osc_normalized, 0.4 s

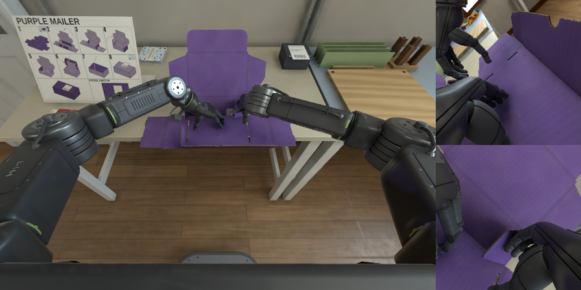R 600 -90 874, 11 1 -99, 99 5 11, 50, tips 13 8 105, 18 70 105, 3 71 105, -11 71 102, -23 73 92. L 574 37 834, 1 -2 -100, -9 100 -2, 81, tips 12 10 103, 18 -88 104, 3 -89 105, -10 -90 102, -24 -88 86. Base. Head 0 55. Camera 123 1 1373, 57 0 -82, 0 -100 0

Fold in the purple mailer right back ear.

[0.097, 0.111, -0.113, -0.001, -0.065, -0.048, -0.26, 0.000, 0.000, 0.000, 0.007, 0.001, 0.005, 0.000, 0.000, 0.000, 0.000, 0.000, 0.000, 0.000, 0.000, 0.000, 0.000, 0.002, 0.000, 0.000, 0.000, 0.000, -1.00, 0.007, -0.002, 0.000, 0.000, 0.000, 0.000, 0.000, 0.000, 0.000, 0.000, 0.000, 0.000, 0.000, 0.000, 0.000, 0.000, 0.000, 0.000, 0.000, 0.000]
